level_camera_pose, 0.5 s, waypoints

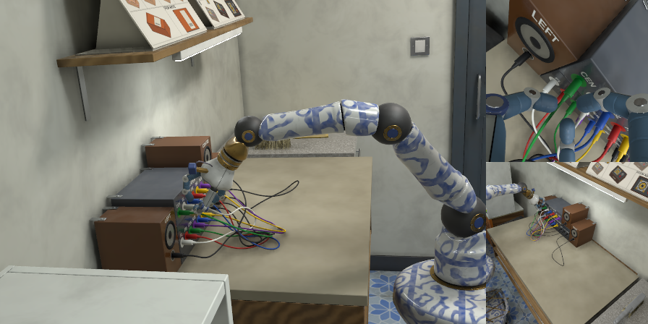R -168 531 1334, -62 77 15, -5 -23 97, 25, tips 0 -20 132, 18 10 132, -18 10 133. Base. Camera 687, -3 30 95, 100 8 0
R458633584438577515495477597025t500500500i500500500m500500500 B500500500

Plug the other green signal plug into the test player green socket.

R455637584438577514495477597025m499500500
